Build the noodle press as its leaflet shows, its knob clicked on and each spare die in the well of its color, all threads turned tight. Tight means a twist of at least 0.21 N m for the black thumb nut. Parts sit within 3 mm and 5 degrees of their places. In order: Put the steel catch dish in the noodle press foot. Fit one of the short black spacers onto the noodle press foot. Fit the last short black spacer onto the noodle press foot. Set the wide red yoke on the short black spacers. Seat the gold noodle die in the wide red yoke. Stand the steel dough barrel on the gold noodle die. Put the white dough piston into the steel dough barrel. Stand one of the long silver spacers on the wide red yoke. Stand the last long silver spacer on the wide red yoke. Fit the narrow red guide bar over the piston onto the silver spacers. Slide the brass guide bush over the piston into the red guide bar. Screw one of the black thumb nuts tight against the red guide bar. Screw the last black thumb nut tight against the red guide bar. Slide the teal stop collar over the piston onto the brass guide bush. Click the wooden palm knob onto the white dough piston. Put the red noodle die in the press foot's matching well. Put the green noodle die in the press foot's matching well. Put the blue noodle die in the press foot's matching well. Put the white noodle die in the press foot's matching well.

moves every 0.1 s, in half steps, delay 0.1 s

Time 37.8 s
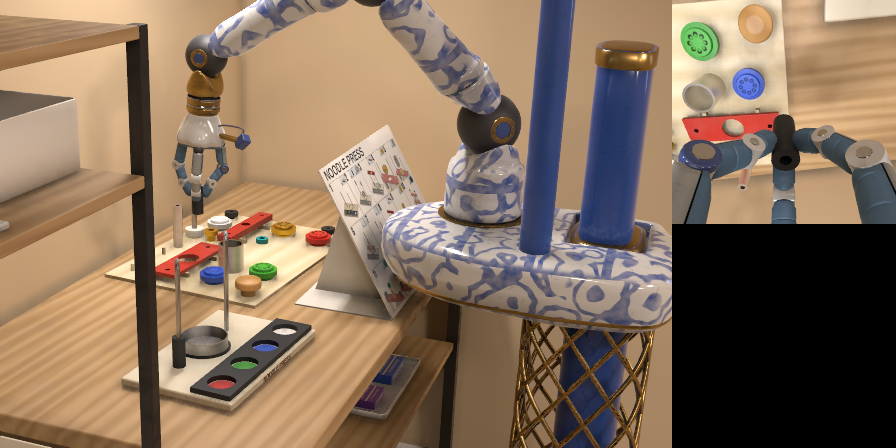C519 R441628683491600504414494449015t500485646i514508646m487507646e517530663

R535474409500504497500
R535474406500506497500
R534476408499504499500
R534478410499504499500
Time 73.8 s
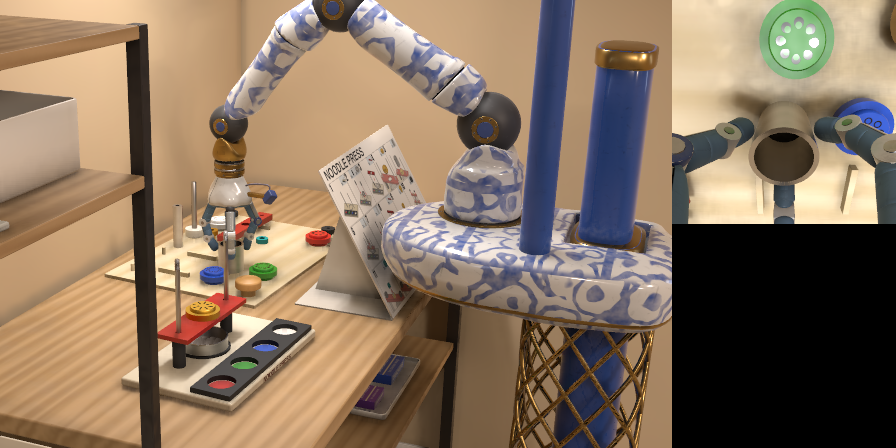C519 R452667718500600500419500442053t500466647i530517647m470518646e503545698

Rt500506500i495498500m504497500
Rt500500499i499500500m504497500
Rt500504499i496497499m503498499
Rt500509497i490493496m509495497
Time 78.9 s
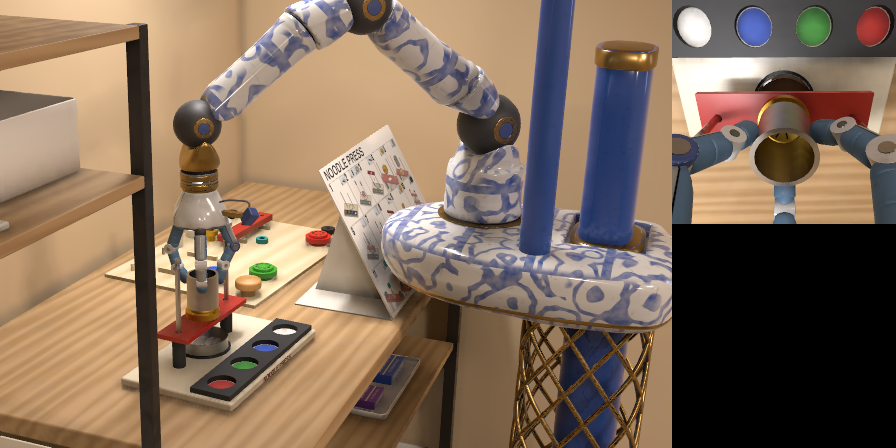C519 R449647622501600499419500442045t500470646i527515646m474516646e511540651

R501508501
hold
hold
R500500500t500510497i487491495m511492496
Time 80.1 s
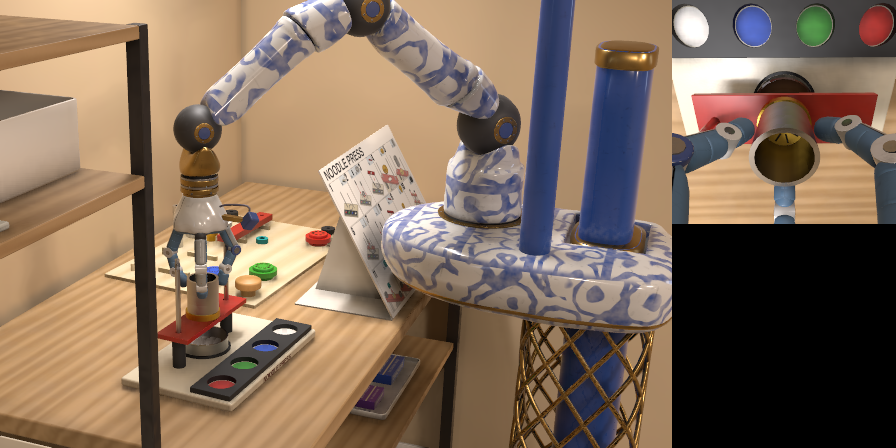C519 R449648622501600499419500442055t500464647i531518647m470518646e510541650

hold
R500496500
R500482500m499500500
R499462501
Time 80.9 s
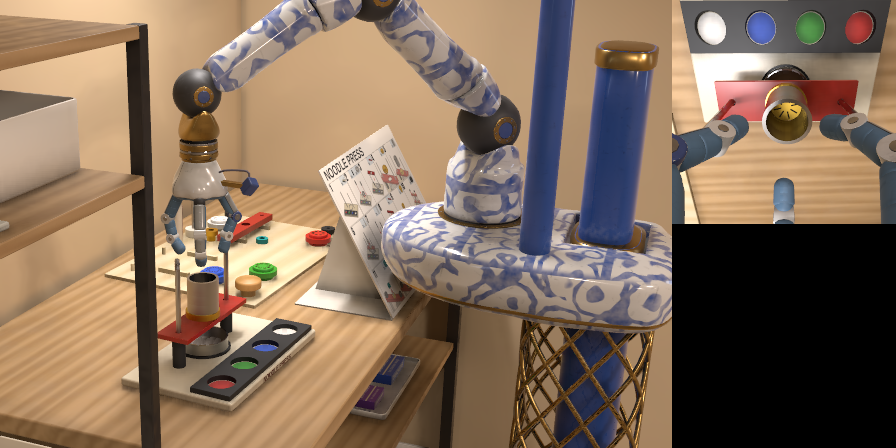C519 R449632624501600498419500442063t500461647i534520647m466520646e515535653

R488418561501500501500t500509500i492496500m507496500
R486436581t500512500i489494500m510494500
R483462595503500503500t500513500i489494500m510494500
R482486602t500511500i490494500m510494500
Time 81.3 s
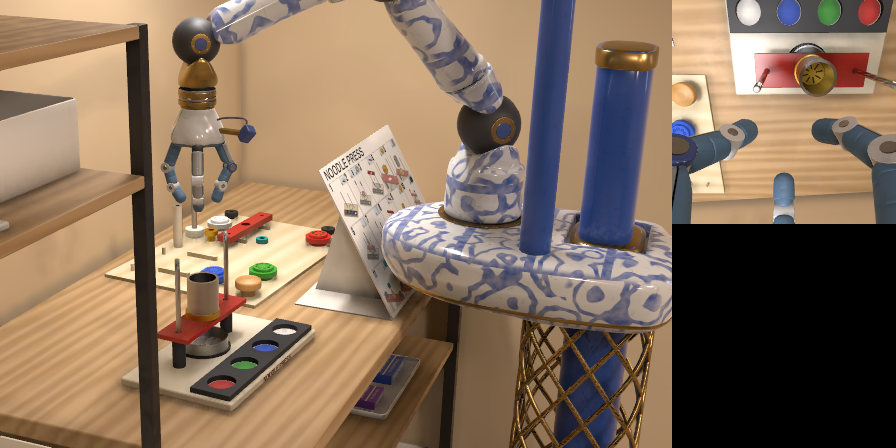C519 R446616639499600499419499442045t500470647i527516647m473516646e520528661

R482502605503500503500t500506500i495497500m504498500
R480512606503500503500t500503500i496497500m504498500
R480516606503500503500t500503499i497498498m502499499
R482520605503500503500t500506497i492495496m507496497
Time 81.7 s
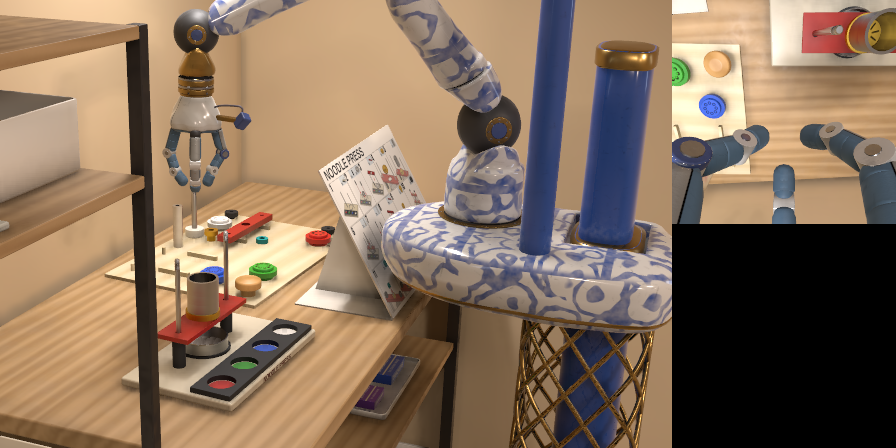C519 R442617662497600501419498441029t500478647i519511647m479512646e520526669

R485520605503500503500t500501500i499499500m501500500
R486518606504500504500t500498501i501501501m501500501
R485518605e485510530
R485518605503500503500
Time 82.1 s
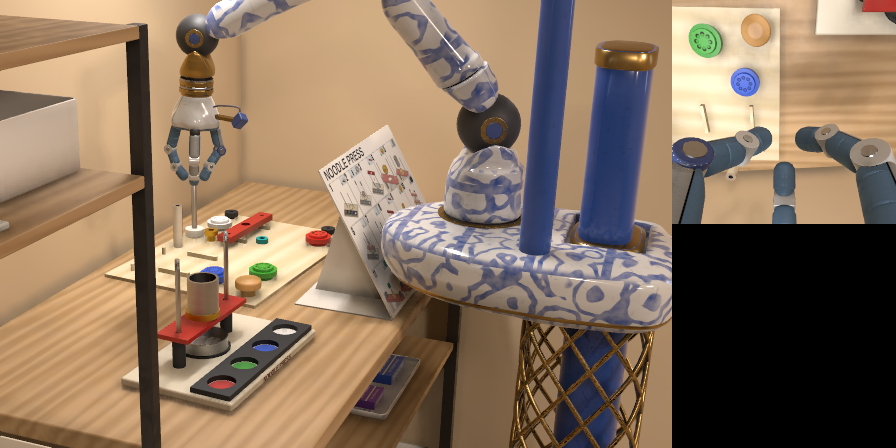C519 R438621686495600503419497441025t500480646i517510646m482511646e517528678

R485518605501500504500
R486518606503500506500
R486518606
R485518605503500503500
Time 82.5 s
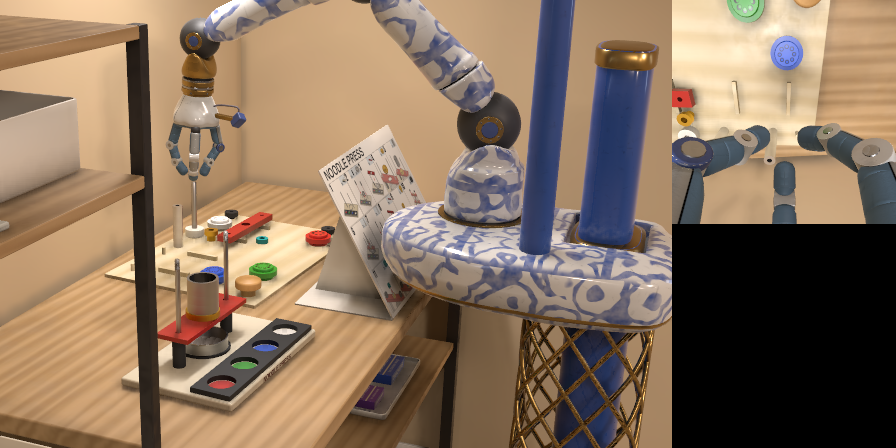C519 R435626712492600504419496441026t500479647i518511646m482511647e512533689

R486520606504500504500
R487522605
R486522603501500504500
R486524603503500506500
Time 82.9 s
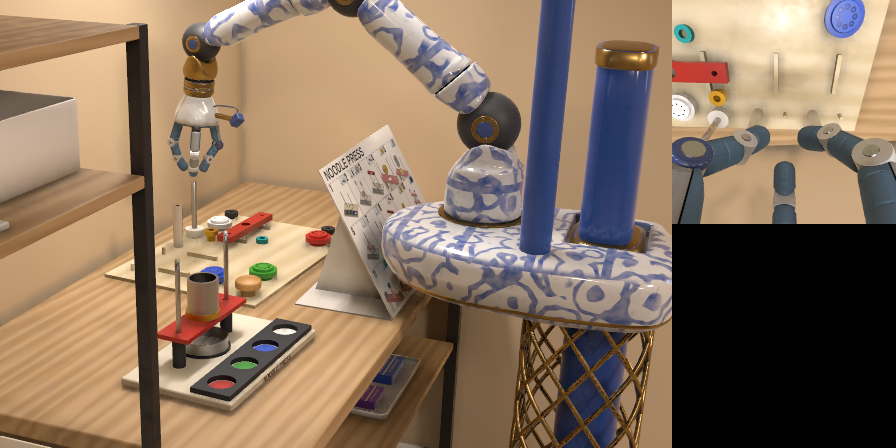C519 R432630733491599506419496441026t500479647i518511646m482511647e508539698

R486524603
R485526602504500504500
R486530598
R489528586501500504500
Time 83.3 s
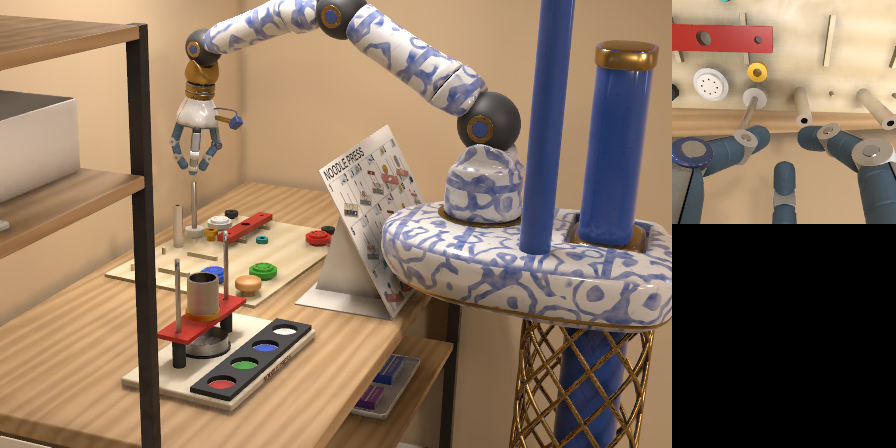C519 R429636756488599507420495441026t500479647i518511646m482511647e504550710

R491526564501500504500
R493522538
R496512516
hold
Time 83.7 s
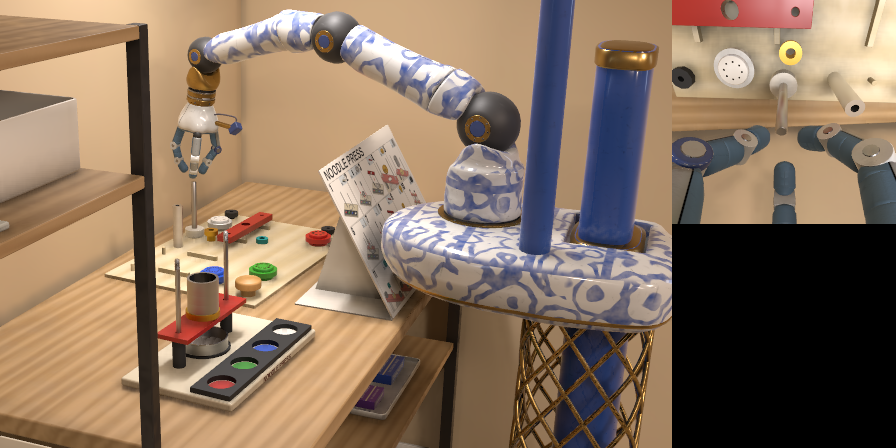C519 R427641768487599508420494441026t500479647i518511646m482511647e502563719

hold
hold
R500518500501500501500
R501536501
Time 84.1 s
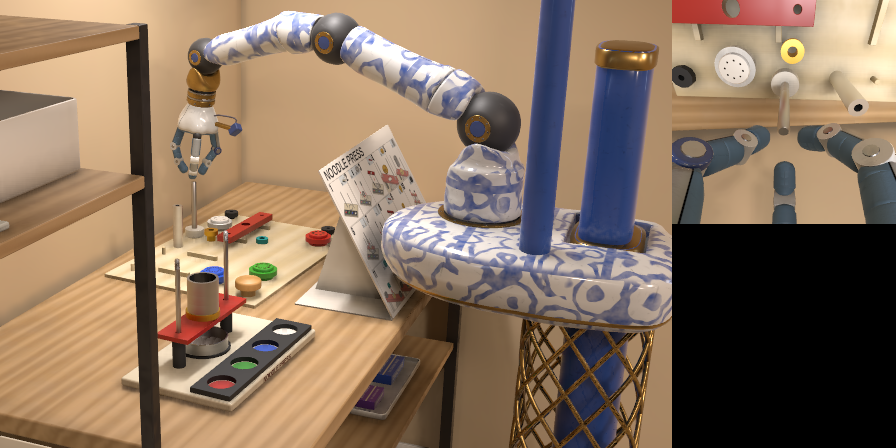C519 R427641768486599508420494441026t500479647i518511646m482511647e502563719

R501542501
R500538500503500500500t500503500i498499500m502498500
R500526500t500505500i496498500m504497500
R500510500500500500500t500506500
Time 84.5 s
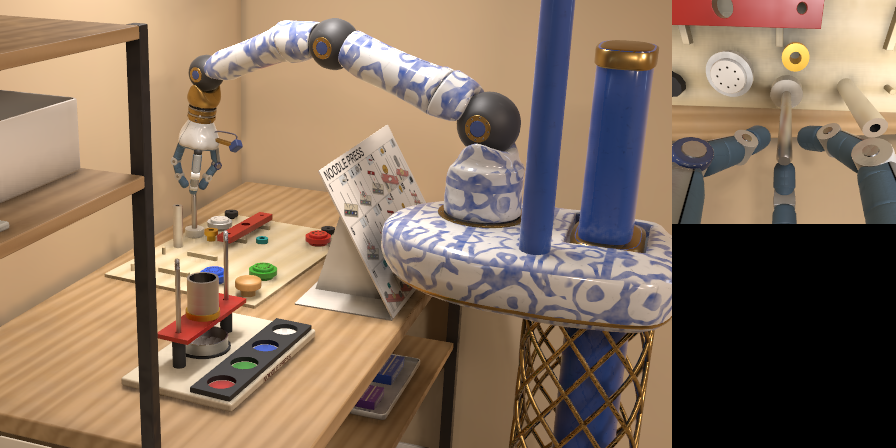C519 R427650768486599510420495440024t500480647i517510646m483510647e501566719

Rt500506500i496498500m504497500
Rt500505500i496497500m504497500
Rt500505500i496497500m504498500
Rt500506500i496497500m505498500
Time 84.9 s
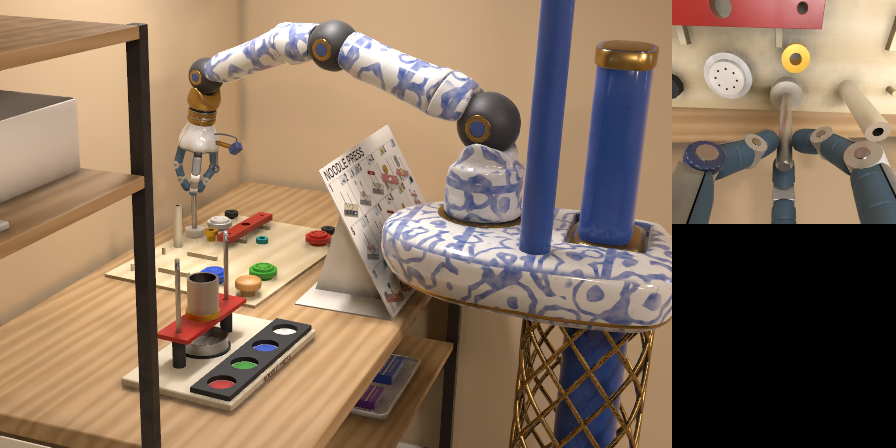C519 R427651769486599509420494441012t500487647i513508647m487507647e501567720

Rt500501500i500499500m505498500
Rt500502499i498499499m502499499
Rt500507496i491495495m507495495
Rt500512494i485492492m512493492
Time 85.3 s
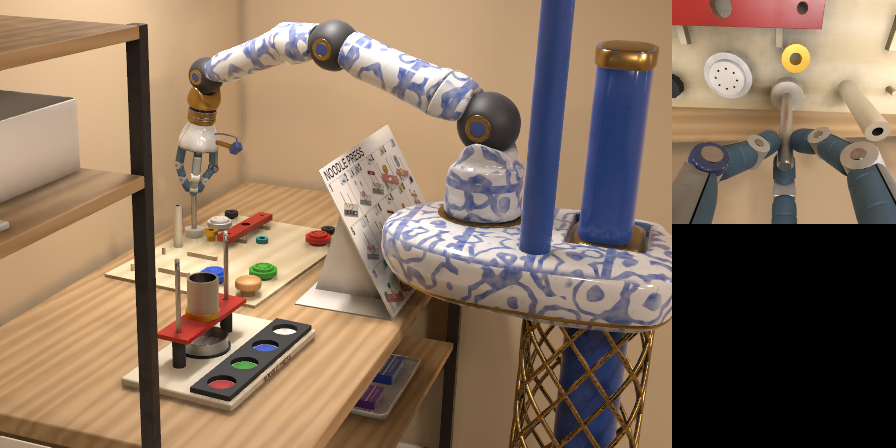C519 R427651769486599509420494441009t500488647i512507647m490506647e501567720

Rt500511495i487493493m511493493
Rt500510495
Rt500509495
R501496499
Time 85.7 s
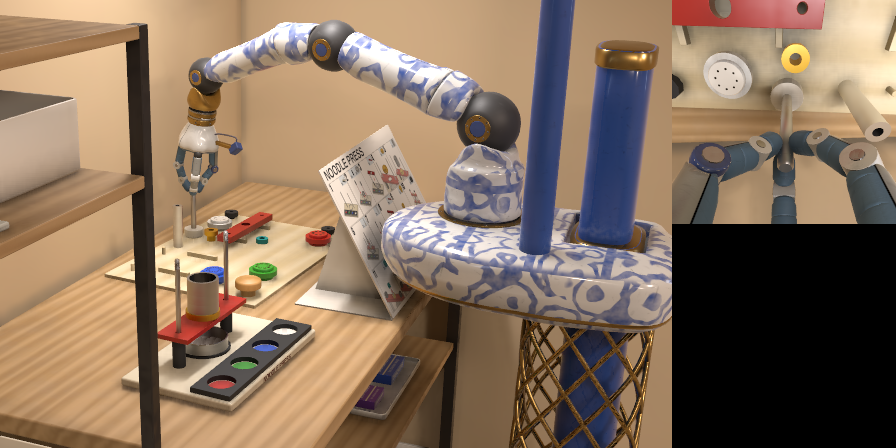C519 R427651769486599509420494441007t500490647i511507646m490506646e501567720

R501482499
R503464494
R514446477
R528434457t500510495i488492492m511493493
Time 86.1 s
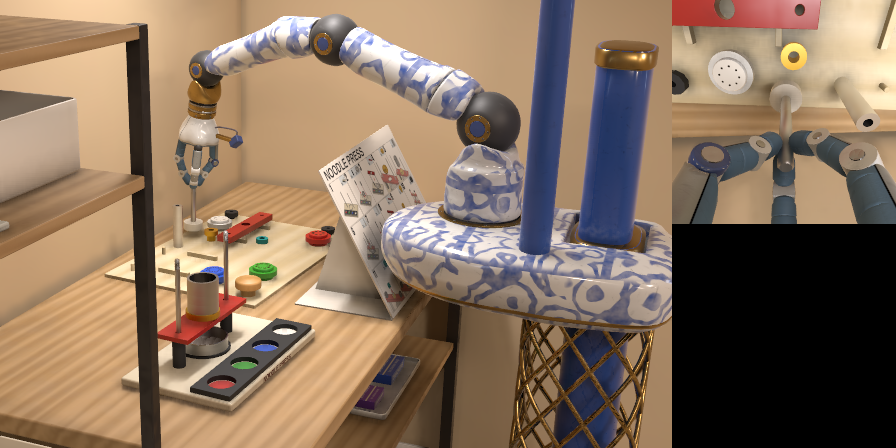C519 R428646767486599509420494441007t500490647i511507647m490506646e502564719

R534436436t500511494i486491491m513493492
R538446417499500499500t500512493i485490490m514492491e532412442
R535454406t500513493i484490490m515491491
R530458401499500496500
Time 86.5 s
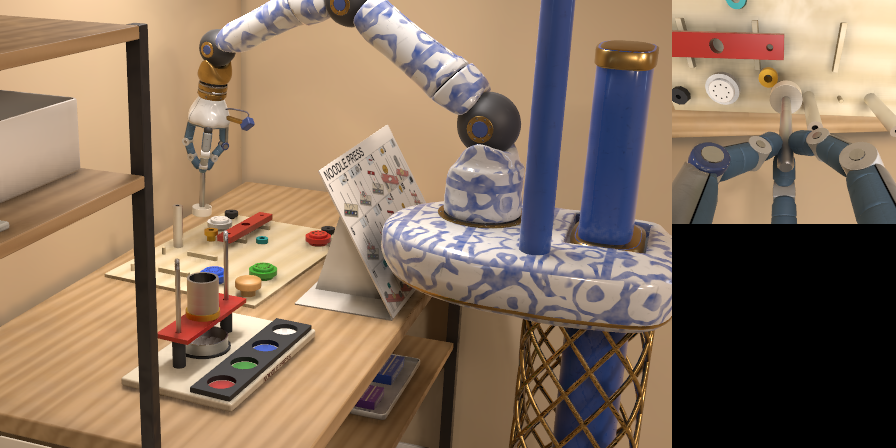C519 R435633752486599509420494440006t500490646i511506646m491506646e508544709

R523462399
R514466397
R507468392
R503470394497500497500
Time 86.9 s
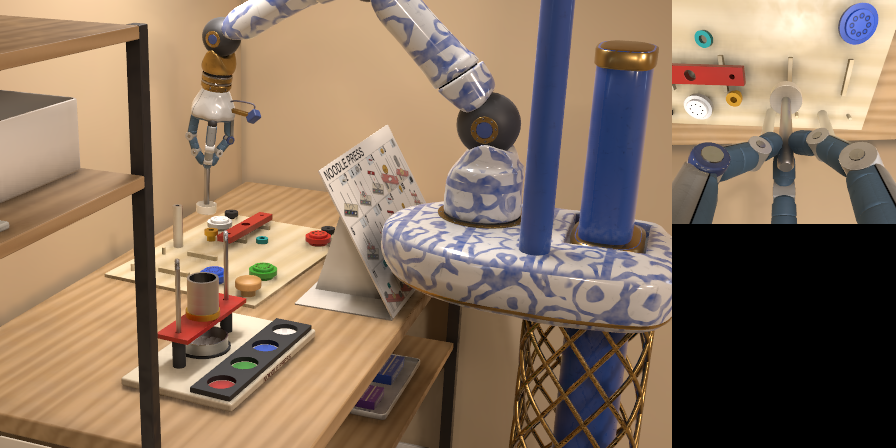C519 R439624727487599509420495441006t500490646i511506646m491505646e517530693

R498470395
R498472395
R500474394
R500476394499500499500
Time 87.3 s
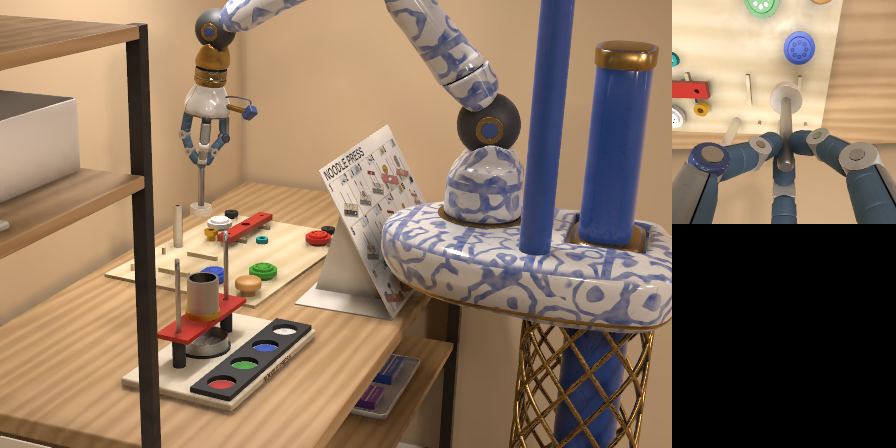C519 R439619706487599508420495441006t500490646i511506646m491505646e520526686

R500478394
R501480392499500499500
R504482395499500499500
R507486395
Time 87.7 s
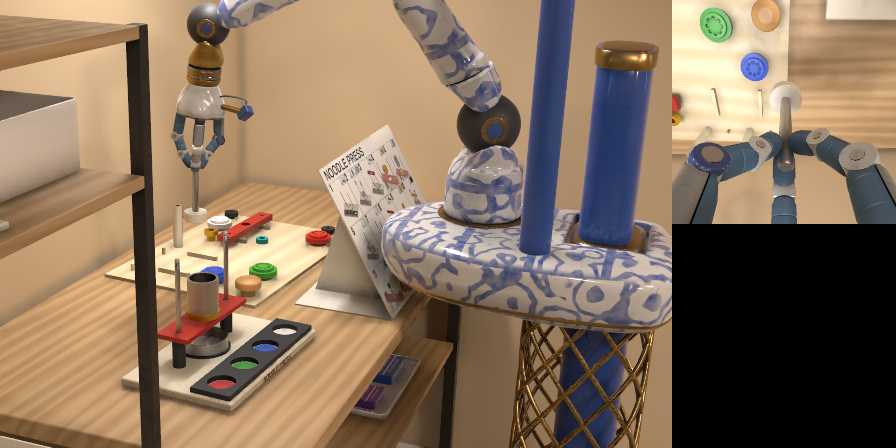C519 R439615682488599508420495441006t500490646i511506646m491505646e522524677

R510490395499500499500
R513492392
R515494392499500499500
R520496394499500499500
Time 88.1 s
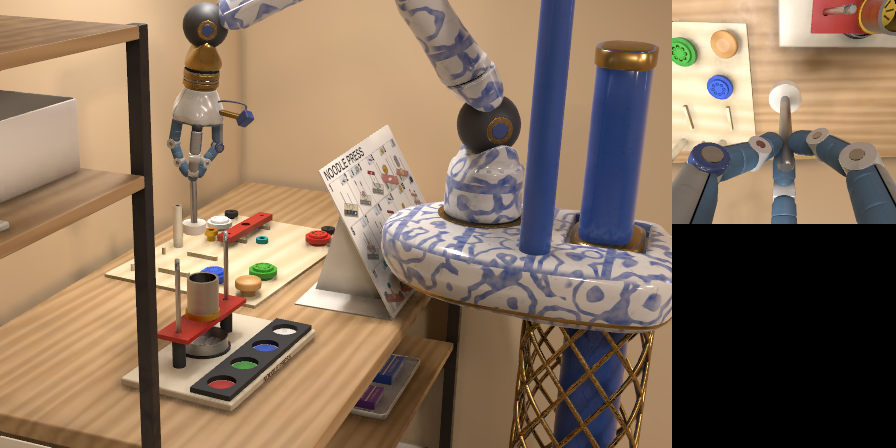C519 R442612656489599507419495441006t500490646i511506646m491505646e524524667

R521498395
R523500396499500499500e504508456
R524504401
R523508411
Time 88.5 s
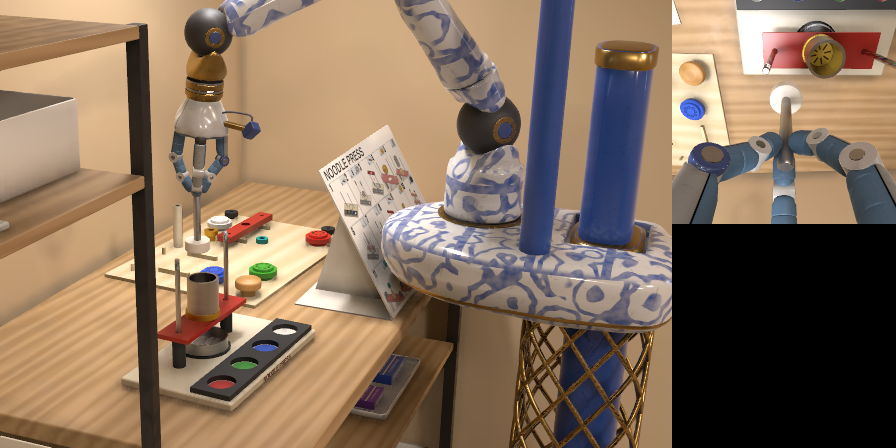C519 R446613635490599507419496441006t500490646i511506646m491505646e525525659

R517512433497500500500
R511512457
R505508483
R501502496
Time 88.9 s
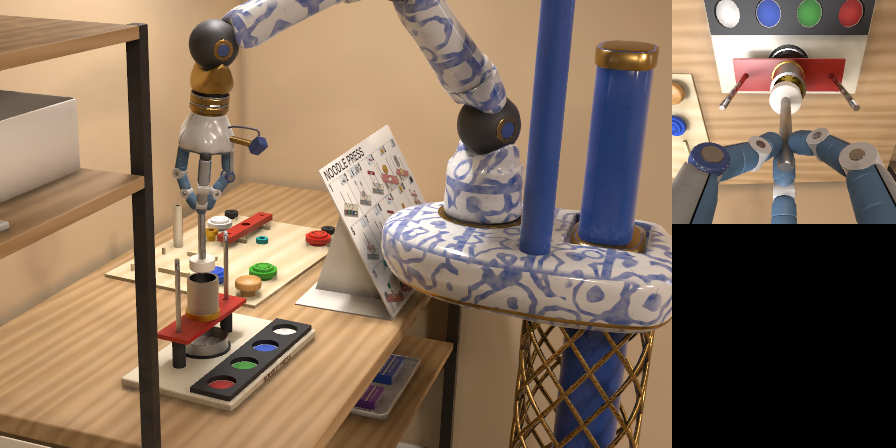C519 R449615622490599506419495441006t500490646i511506646m491505646e524527653

hold
hold
R500502500t501512494i483489489
R500504500
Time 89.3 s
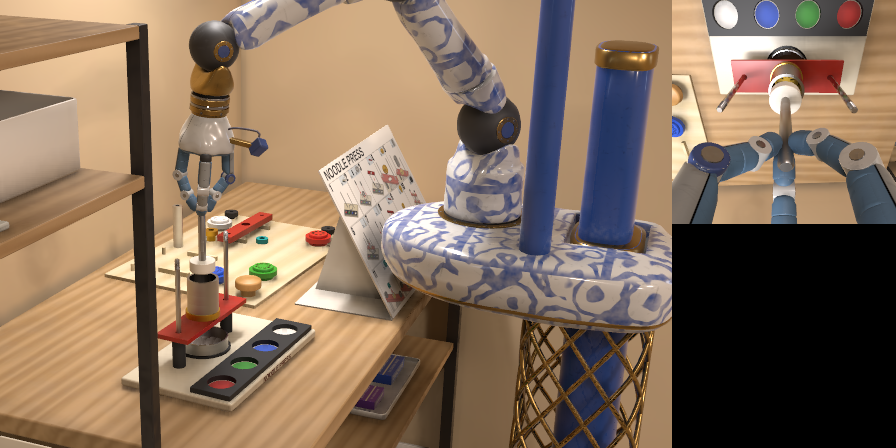C519 R449615622490599506419495441006t500490646i511506646m491505646e524527653

R500506500
R501508501
R501508501
R500508500
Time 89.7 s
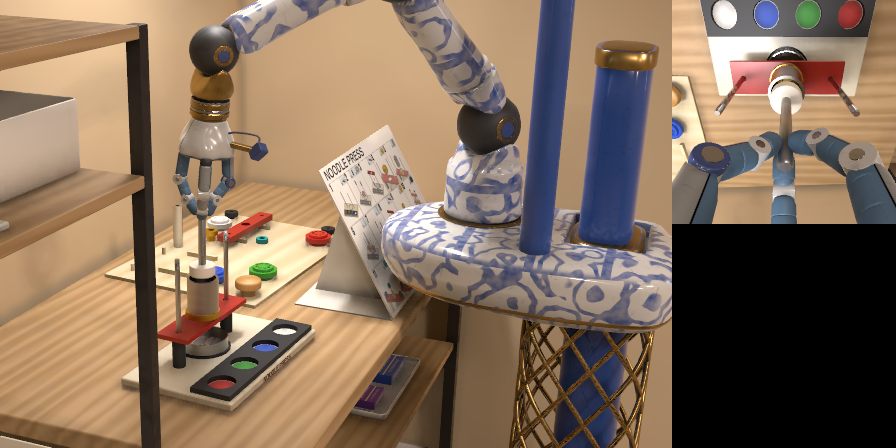C519 R450618622490599506419495441006t500490647i511506646m491505646e524528653

R500508500
R500508500
R500508500
R500508500
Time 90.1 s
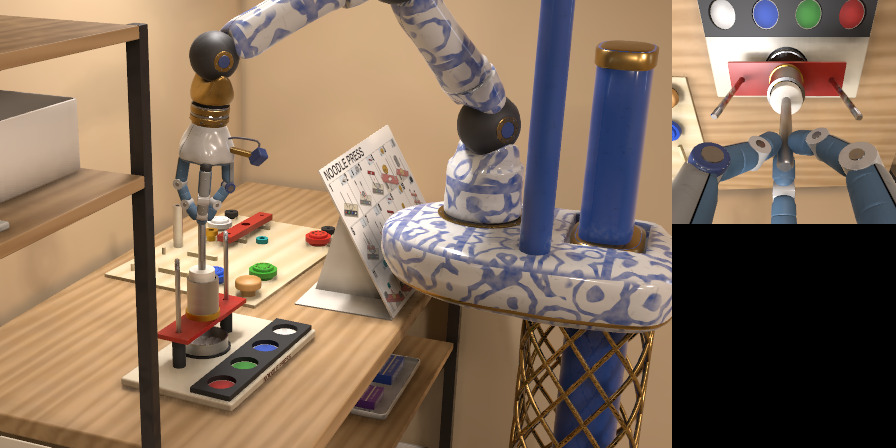C519 R449619622490599506419495441006t500490647i511506646m491505646e523528652

R501506501
hold
hold
hold
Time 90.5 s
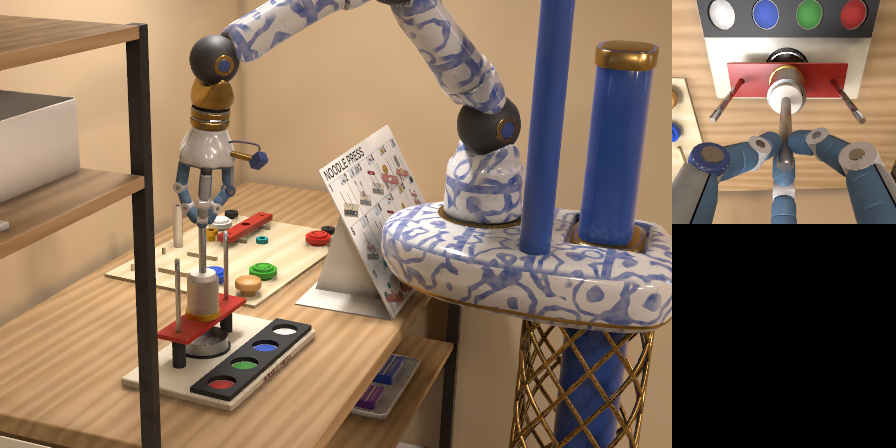C519 R450621622490599506419495441006t500490647i511506646m491505646e523528652

R500518500
R500536500
R500540500
R500536500
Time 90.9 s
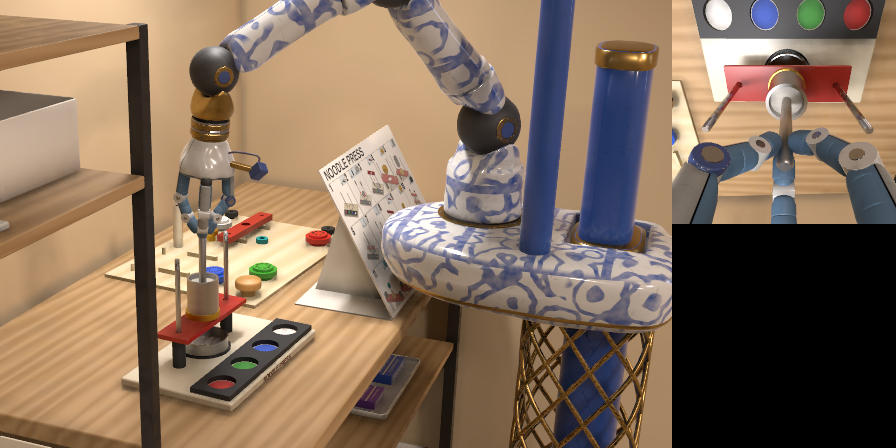C519 R449626622490599506419495441006t500490647i511506646m491505646e522530652

R501526501
R500514500t501513493m514492491
R500504500
hold
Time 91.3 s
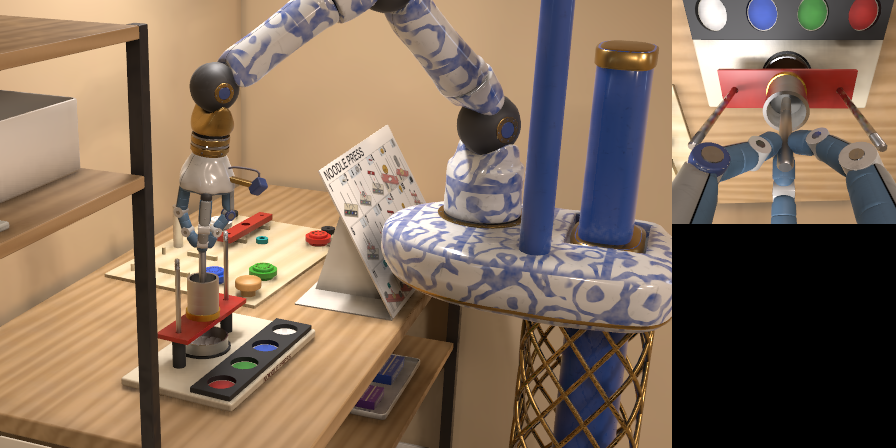C519 R449631622490599506419495441006t500490647i511506646m491505646e520531651

hold
Rt501507497i491495495m507496496
Rt500500501i499500500m501500500
Rt500499500i501500500m499500500
Rt500498500i501501500m499501500
Rt500498499i502501499m498501499
Rt500497499i502501499
Rt500492500i507504500m493504500
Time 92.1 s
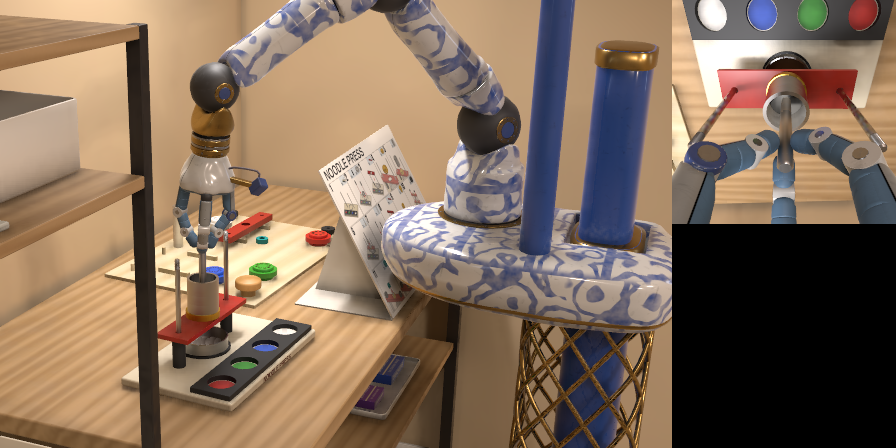C519 R449631622490599506419495441012t500487647i513508646m488507646e520531651

Ri506503501
Ri504502501
Rt500498500
R500490500
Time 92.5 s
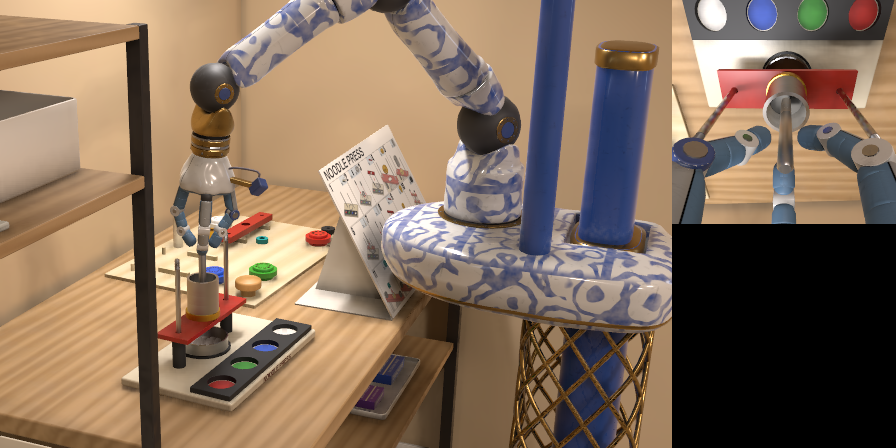C519 R449631622490599506419495441025t500480647i518510647m482510646e520531651

R500476500
R499456504
R499436513
R498434528t500496500i503502500m497502500
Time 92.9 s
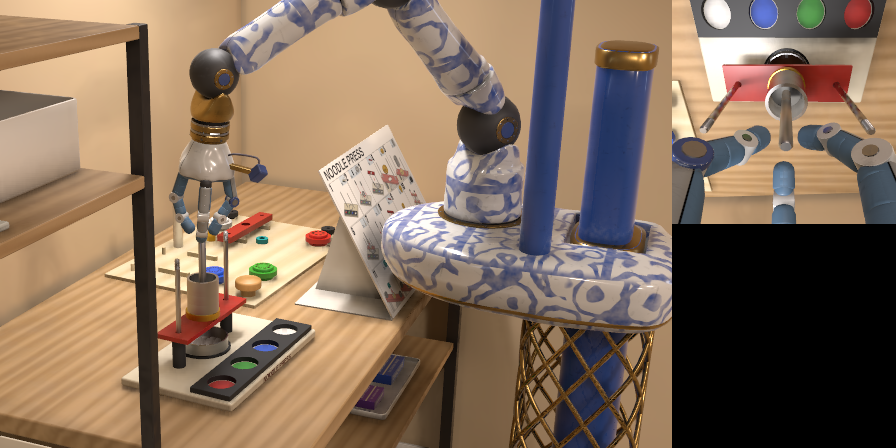C519 R449622623490599506419495441026t500479647i518510647m482510646e523528653

R491444550
R486462572
R482484591
R482502599
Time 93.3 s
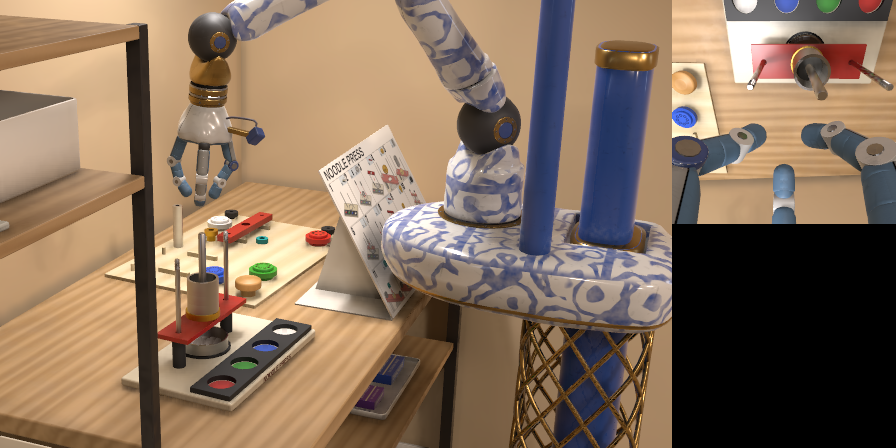C519 R447613635490599505419495441033t500475647i521512647m479512646e525525658

R482514599
R480520598
R480526598499500499500
R480528595
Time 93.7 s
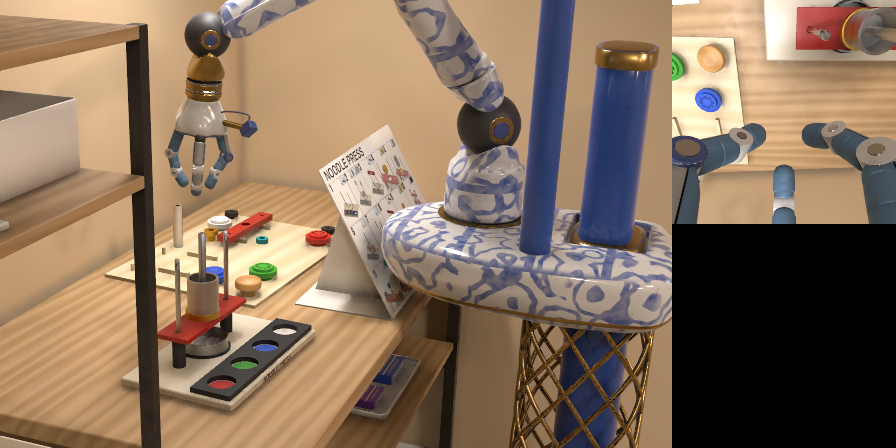C519 R443617657490599505419495441033t500475647i521512647m479512646e524524666

R480528595
R479528596
R476528594e474520527
R475530595
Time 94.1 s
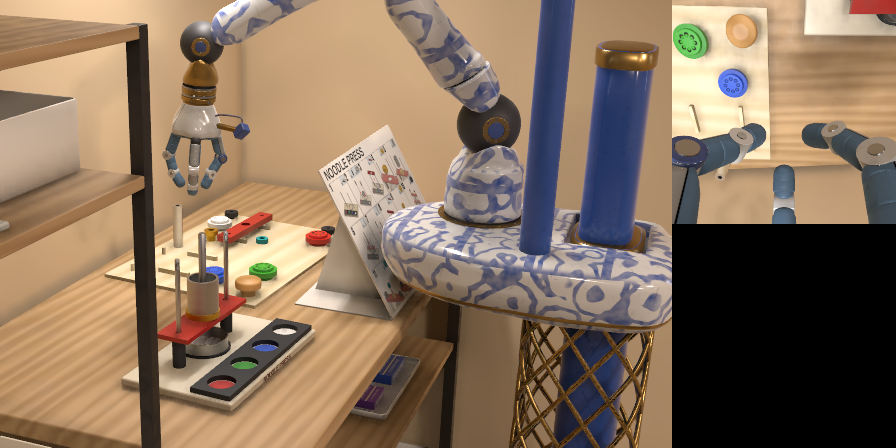C519 R438623679491599505419495441033t500475647i521512647m479512646e519527675

R476530597
R476530597500500500500
R476530597
R476530594
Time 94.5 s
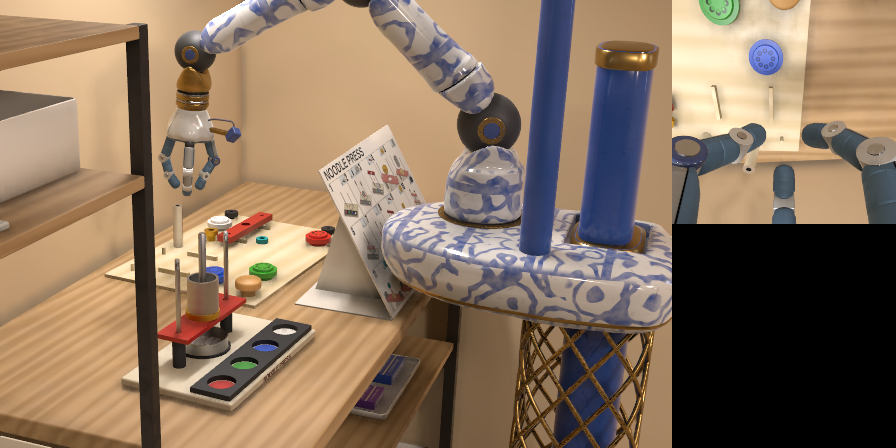C519 R433630700491600504419496441033t500475647i521512647m479512646e512533683

R476530594
R476530594
R476530594500500500500
R477532595
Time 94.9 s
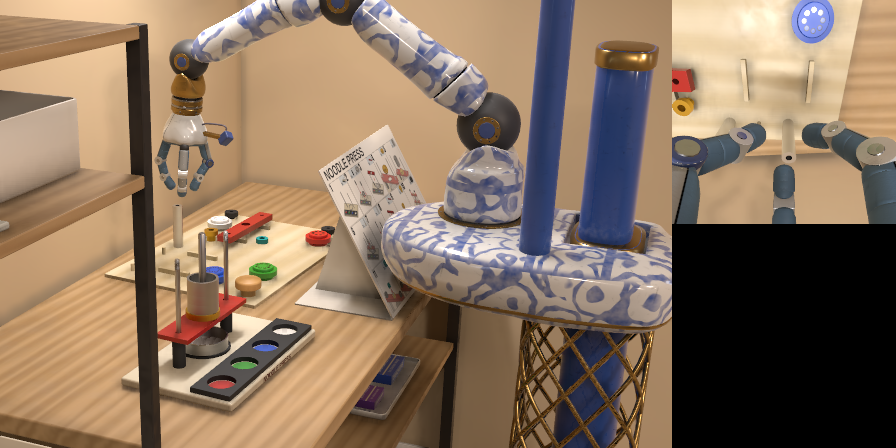C519 R427637721492600504419496441033t500475647i521512647m479512646e505542694

R477534595
R477534589
R480534584
R484532568
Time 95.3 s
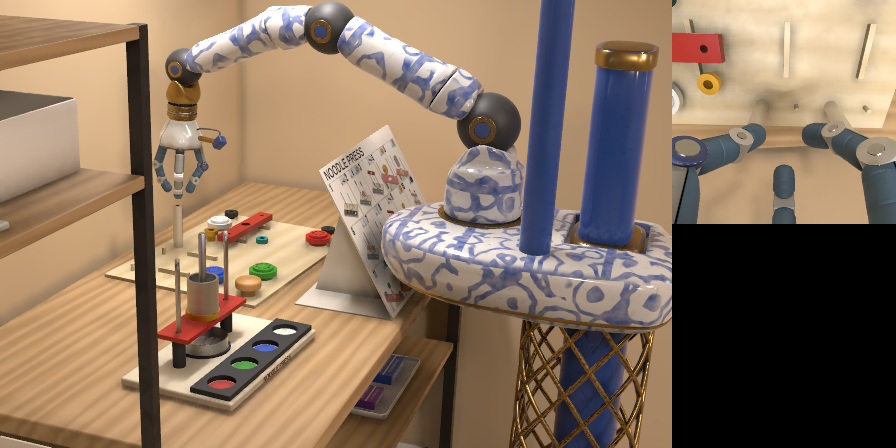C519 R423644742492600504419496441033t500475647i521512647m479512646e499557706

R489528545
R495518523
hold
hold
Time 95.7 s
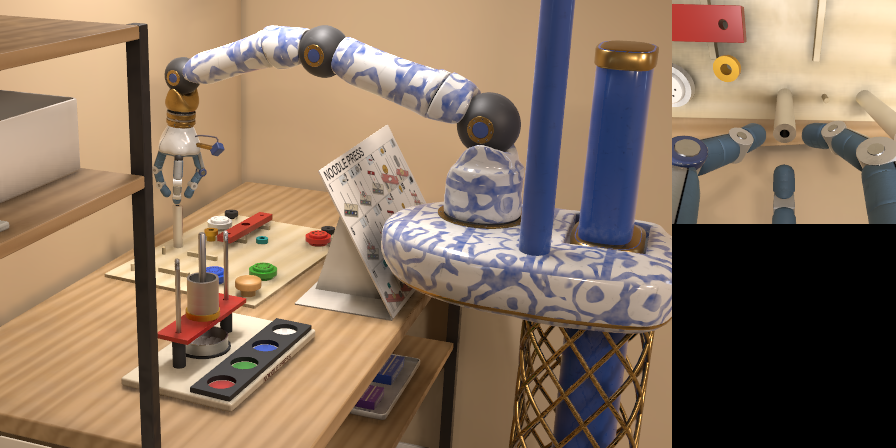C519 R421649750492600504419496441033t500475647i521512647m479512646e497568712

R499498499
hold
hold
R500514500
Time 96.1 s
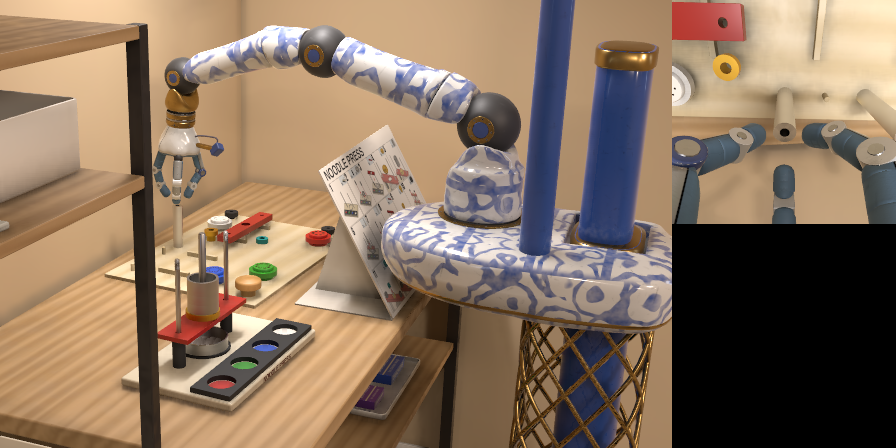C519 R421649750492600504419496441033t500475647i521512647m479512646e497568712

R500530500
R501538499
R500540497
R500538497
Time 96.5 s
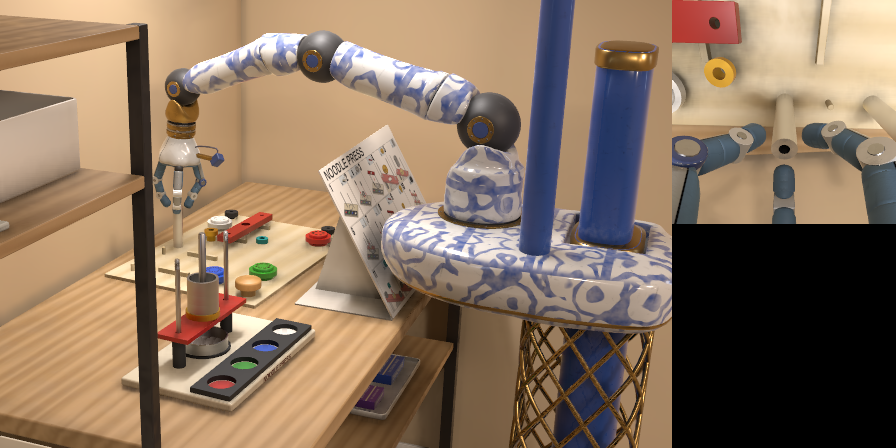C519 R421656750492600504419496441033t500475647i521512647m479512646e496571712

R500532500t500503500i497498500m502499500
R500522500t500506500i495497500m504498500
R500508500
R500502500t500506500i495497500m504498500
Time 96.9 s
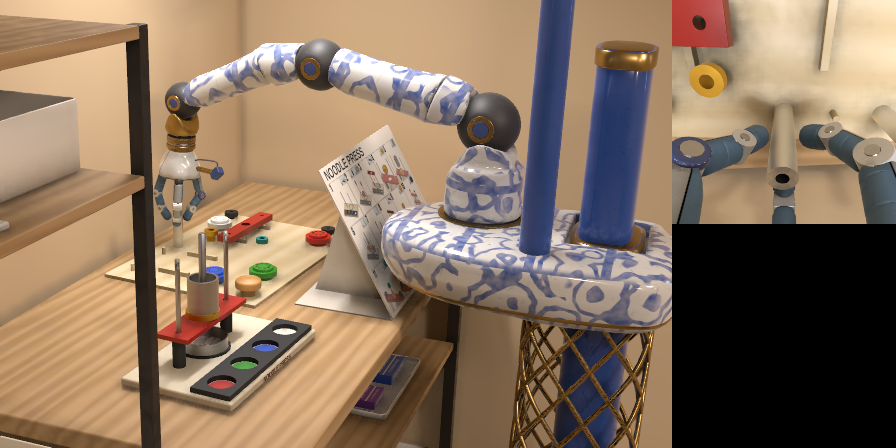C519 R420662750492600504419496441027t500479647i518511647m481511646e495575713

R500500500t500506500i495497500m504498500
Rt500506500i495497500m504498500
Ri495497499m504497500
Rt500500499i499499499m502499500
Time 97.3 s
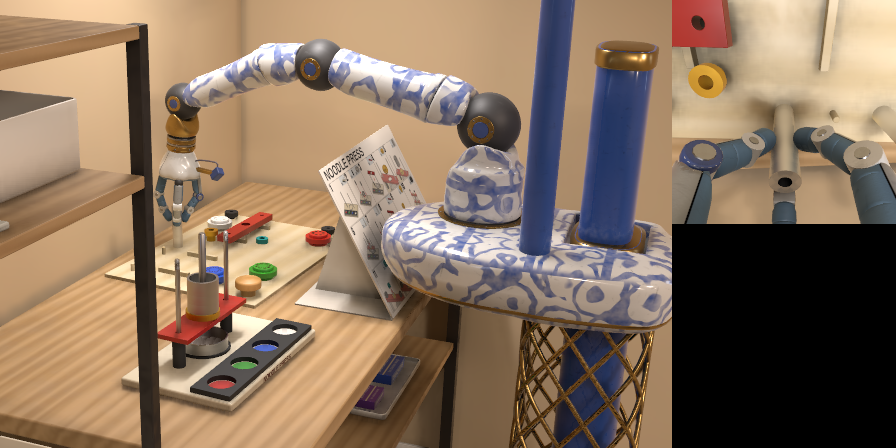C519 R421662750492600505419496441018t500484648i515509648m485509647e495575713

Rt500507496i491494495m507495496
Rt500514493i484490490m515492491
Rt500519490i478487486m520489487
Rt500513494i485491491m513493492
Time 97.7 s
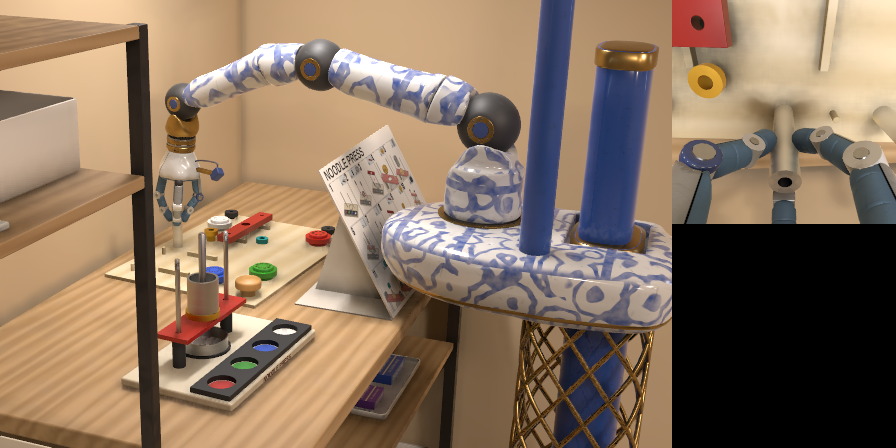C519 R420662750492600504419496441015t500485647i513508647m486508646e495575713

Rm512492493
hold
R500496500
R500482500
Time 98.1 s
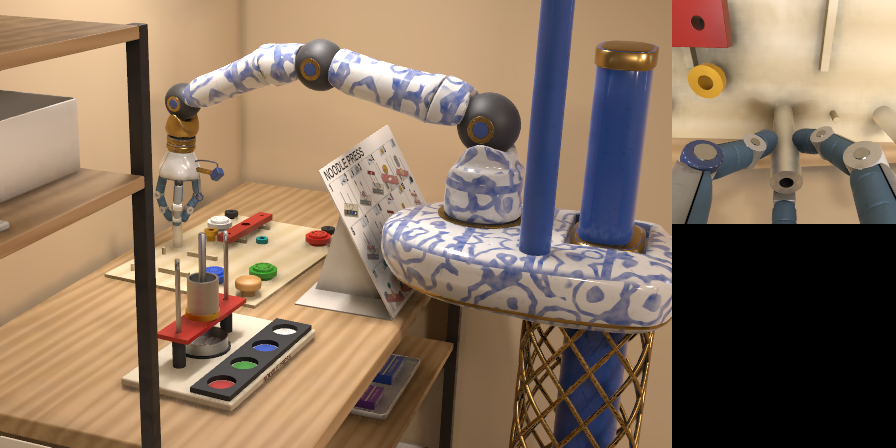C519 R420662750492600505419496441015t500486646i513508647m486508646e495575713

R501464499
R501440493
R503420483i484489490m514492492
R508418460499500499500t500514493i482488489m516491491
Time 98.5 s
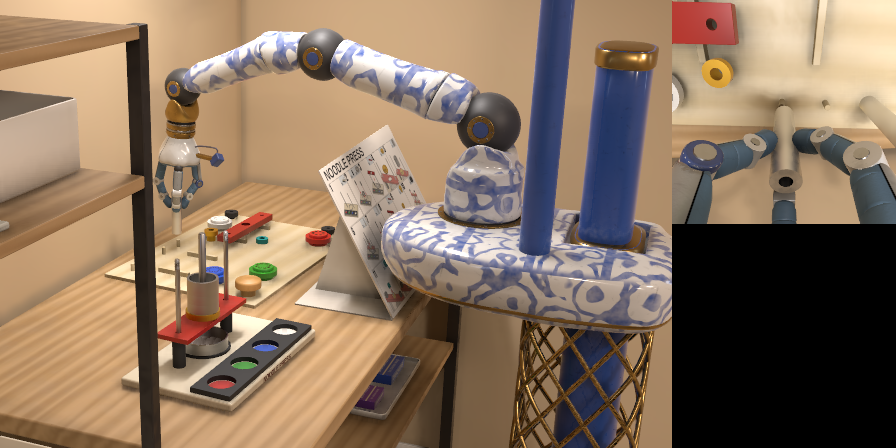C519 R421652749491600505419496441015t500486646i513508647m486508646e496570712

R512422439t500516492i480487487m518490489
R514436422i479487486
R517450411m518489489
R518460404
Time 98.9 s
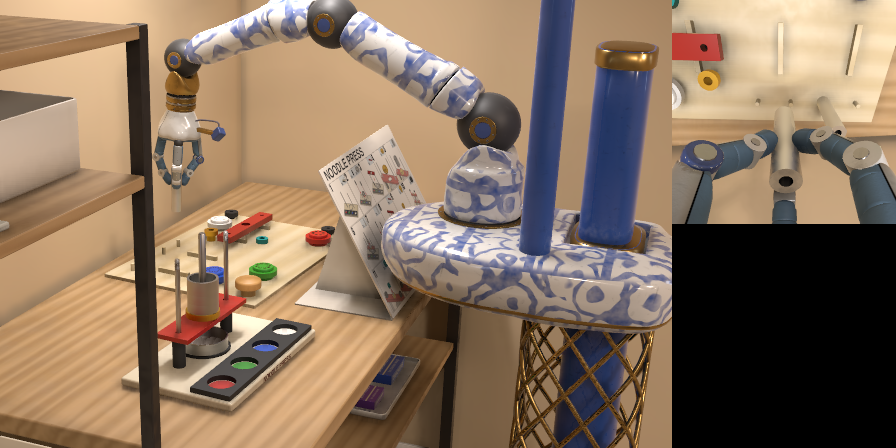C519 R423637734492600504419496441014t500486646i513508647m487508646e500554704

R520468402
R518474401e519456443
R517476399e516464443
R515476398497500497500
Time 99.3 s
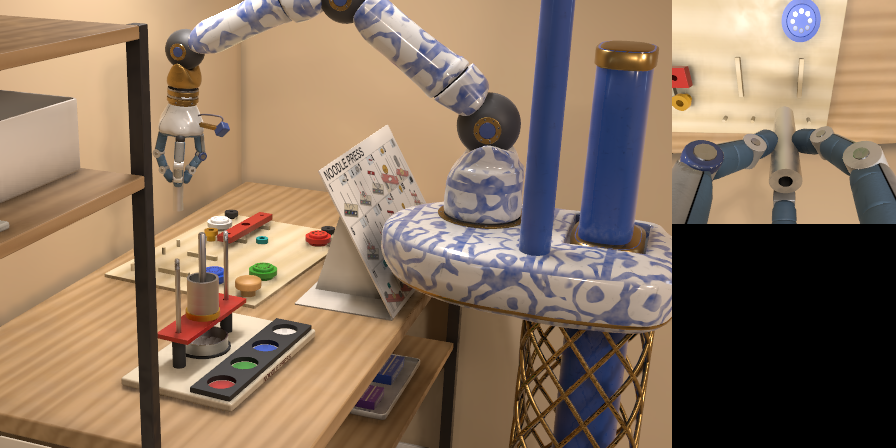C519 R428630709492600504419496441014t500486646i513508647m486508646e507539689

R516474401
R514474402
R514472399
R514472402
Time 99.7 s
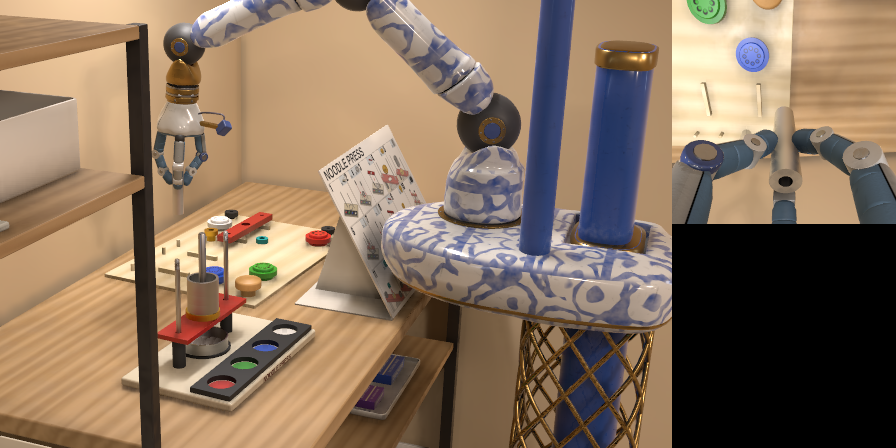C519 R430625690492600503419496441014t500486646i513508647m486508646e510534681

R514472402500500497500i480486487m518490489
R513472401
R511472399
R513474401
